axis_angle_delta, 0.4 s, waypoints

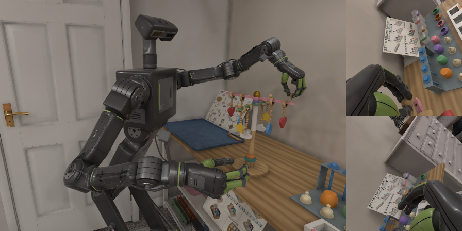R 461 -373 1100, 57 82 0, 82 -57 -8, 30, tips 15 24 125, 24 69 126, 6 69 125, -10 40 66, -22 39 59. L 615 146 1213, 8 17 -98, -91 42 -1, 8, tips 14 -36 123, 23 -58 124, 6 -61 125, -10 -43 56, -22 -42 51. Base. Camera 510 -932 1383, -36 89 -27, 93 37 0

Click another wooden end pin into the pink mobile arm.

right position: 0.0 0.0 0.0; rotation: 0.31 -0.95 -0.07 0.1; gripper: 3.0; thumb: 0.0 0.0 0.0; index: 0.0 0.1 0.0; middle: 0.0 -0.1 0.0; ring: 0.0 0.0 -0.1; little: 0.0 0.0 0.0
left position: -0.3 -0.2 -0.3; rotation: -0.99 -0.11 0.00 6.1; gripper: 0.0; thumb: 0.2 -1.9 -0.7; index: -0.1 0.8 -0.3; middle: 0.0 1.3 -0.6; ring: 0.0 0.0 0.0; little: 0.1 0.1 0.1
base: 0.0 0.0 0.0
